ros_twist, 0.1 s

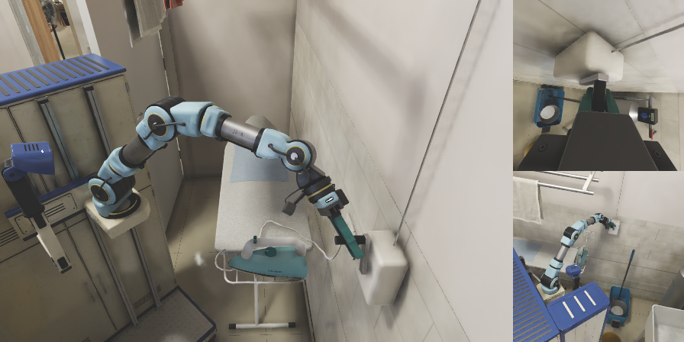R 358 -918 1279, -9 -76 -64, -52 -52 68, 20. Camera -132 -1097 1846, 58 56 -59, 69 -72 -1

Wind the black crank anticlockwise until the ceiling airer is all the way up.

twist: {linear: {x: 0.097, y: 0.108, z: -0.170}, angular: {x: 0.00, y: 0.00, z: 0.00}}
gripper: {position: 0.000}
